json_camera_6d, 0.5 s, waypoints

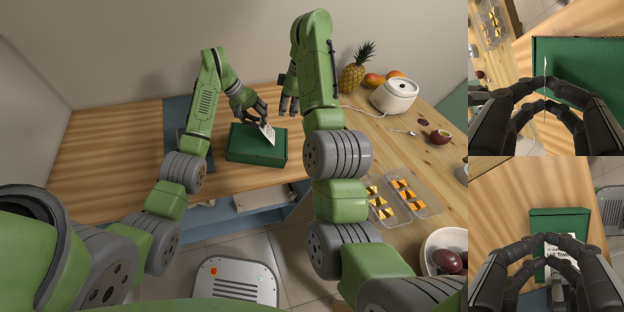R 184 -157 660, 0 56 83, -16 82 -55, 0, tips 18 -7 146, 18 6 146, -18 7 146, -18 -6 146. L 95 -121 675, 59 52 61, -79 24 56, 0, tips 19 4 145, 18 -7 146, -18 -7 146, -18 5 145. Base. Head 8 56. Camera 663, 0 -56 -83
{"right": {"position": [0.184, -0.157, 0.660], "rotation": [0.987, 0.135, -0.091, -0.163, 0.817, -0.552], "gripper": 0.000, "thumb": [0.018, -0.007, 0.146], "index": [0.018, 0.006, 0.146], "middle": [-0.018, 0.007, 0.146], "ring": [-0.018, -0.006, 0.146]}, "left": {"position": [0.095, -0.121, 0.675], "rotation": [-0.151, 0.818, -0.555, -0.792, 0.236, 0.563], "gripper": 0.000, "thumb": [0.019, 0.004, 0.145], "index": [0.018, -0.007, 0.146], "middle": [-0.018, -0.007, 0.146], "ring": [-0.018, 0.005, 0.145]}, "base": [0.000, 0.000, 0.000], "head": [0.139, 0.974]}

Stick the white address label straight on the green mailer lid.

{"right": {"position": [0.158, -0.122, 0.691], "rotation": [0.987, 0.131, -0.090, -0.159, 0.818, -0.553], "gripper": 0.000, "thumb": [0.018, -0.005, 0.146], "index": [0.018, 0.002, 0.145], "middle": [-0.018, 0.004, 0.144], "ring": [-0.018, -0.002, 0.145]}, "left": {"position": [0.063, -0.098, 0.719], "rotation": [-0.154, 0.817, -0.556, -0.791, 0.235, 0.565], "gripper": 0.000, "thumb": [0.019, -0.004, 0.141], "index": [0.018, 0.009, 0.138], "middle": [-0.018, 0.010, 0.137], "ring": [-0.018, -0.006, 0.140]}, "base": [0.000, 0.000, 0.000], "head": [0.139, 0.974]}
